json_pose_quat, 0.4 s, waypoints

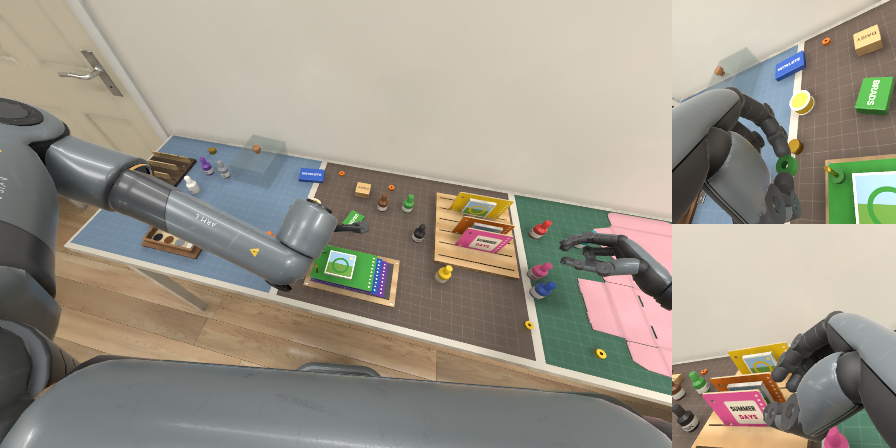R 405 -475 160, 29 79 -54, 95 -29 9, 21, tips 17 28 124, 25 66 125, 6 66 124, -13 40 67. L 429 78 132, -1 1 -100, -95 -32 1, 5, tips 17 -30 107, 25 -59 109, 6 -44 66, -13 -42 58. Base. Head 4 56. Camera 121 4 641, 56 4 -83, 7 -100 0
{"right": {"position": [0.405, -0.475, 0.160], "rotation": [0.254, -0.691, -0.539, -0.409], "gripper": 0.021, "thumb": [0.017, 0.028, 0.124], "index": [0.025, 0.066, 0.125], "middle": [0.006, 0.066, 0.124], "ring": [-0.013, 0.040, 0.067]}, "left": {"position": [0.429, 0.078, 0.132], "rotation": [0.000, 0.813, -0.583, -0.005], "gripper": 0.005, "thumb": [0.017, -0.030, 0.107], "index": [0.025, -0.059, 0.109], "middle": [0.006, -0.044, 0.066], "ring": [-0.013, -0.042, 0.058]}, "base": [0.000, 0.000, 0.000], "head": [0.068, 0.977]}

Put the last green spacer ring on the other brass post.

{"right": {"gripper": 0.020, "thumb": [0.017, 0.029, 0.124], "middle": [0.006, 0.065, 0.124]}, "left": {"position": [0.381, 0.077, 0.094], "rotation": [0.000, 0.817, -0.577, -0.004], "gripper": 0.000, "thumb": [0.018, -0.032, 0.106], "index": [0.025, -0.056, 0.107], "ring": [-0.013, -0.041, 0.059]}, "base": [0.000, 0.000, 0.001]}
